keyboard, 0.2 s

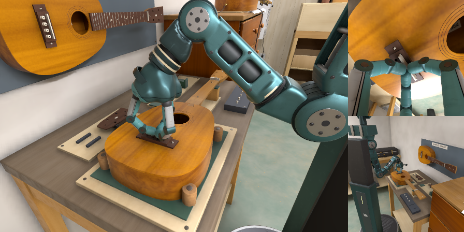R -43 256 363, -6 100 -7, 100 6 2, 3, tips 0 -9 135, 10 6 137, -7 4 136. Base. Camera 343, -1 50 87, 100 2 0

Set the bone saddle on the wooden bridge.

> f2 x3
